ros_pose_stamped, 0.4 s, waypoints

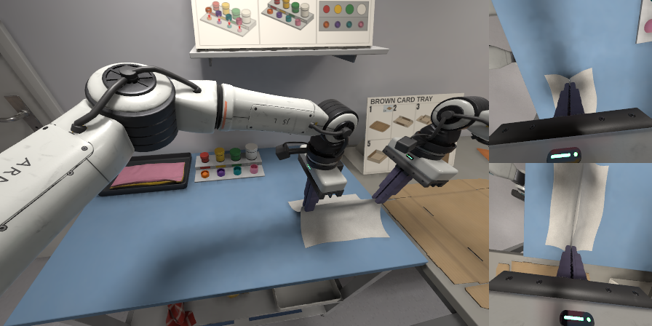R 527 -330 80, 0 9 -100, 96 26 3, 2. L 471 -123 80, 5 -8 -100, 97 25 3, 2. Base. Head 8 40. Camera 154 12 479, 76 11 -64, 14 -99 0
right_pose: {position: {x: 0.5270, y: -0.3302, z: 0.0796}, orientation: {x: -0.607, y: -0.794, z: -0.037, w: 0.027}}
right_gripper: {position: 0.0023}
left_pose: {position: {x: 0.4710, y: -0.1230, z: 0.0801}, orientation: {x: 0.610, y: 0.791, z: -0.015, w: 0.043}}
left_gripper: {position: 0.0022}
base: {forward: 0.0000, left: 0.0000, turn_left: 0.000}
head: {pan: 0.138, tilt: 0.696}

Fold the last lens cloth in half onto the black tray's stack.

right_pose: {position: {x: 0.5202, y: -0.3237, z: 0.1213}, orientation: {x: -0.614, y: -0.788, z: -0.051, w: 0.019}}
right_gripper: {position: 0.0050}
left_pose: {position: {x: 0.4678, y: -0.1152, z: 0.1220}, orientation: {x: 0.616, y: 0.786, z: -0.003, w: 0.054}}
left_gripper: {position: 0.0047}
base: {forward: 0.0000, left: 0.0000, turn_left: 0.001}
